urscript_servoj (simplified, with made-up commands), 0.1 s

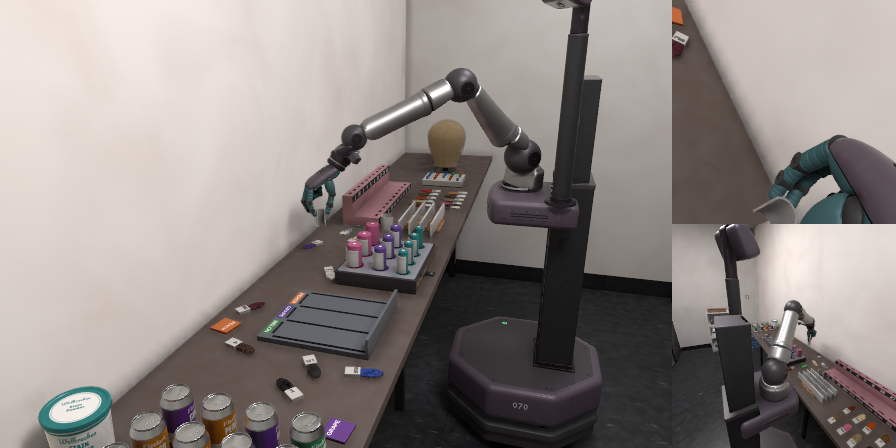R joints -43 47 -12 67 12 31 -5, 612 417 152, 0 0 -100, 83 56 0, 24, tips 15 27 124, 24 66 126, 6 67 125, -10 41 57, -22 41 51. Torso joints 562. Base. Camera 42 1848 642, 32 -89 -33, -94 -33 -3
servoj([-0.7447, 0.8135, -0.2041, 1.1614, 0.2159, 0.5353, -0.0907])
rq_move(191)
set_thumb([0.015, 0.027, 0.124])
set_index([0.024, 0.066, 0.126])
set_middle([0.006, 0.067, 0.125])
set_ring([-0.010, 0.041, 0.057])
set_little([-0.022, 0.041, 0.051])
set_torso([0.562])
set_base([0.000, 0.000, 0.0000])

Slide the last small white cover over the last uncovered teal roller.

servoj([-0.6390, 0.6111, -0.0114, 1.3809, 0.2454, 0.5253, -0.3715])
rq_move(230)
set_thumb([0.017, 0.048, 0.117])
set_index([0.022, 0.054, 0.123])
set_middle([0.006, 0.057, 0.121])
set_ring([-0.011, 0.042, 0.056])
set_little([-0.021, 0.041, 0.051])
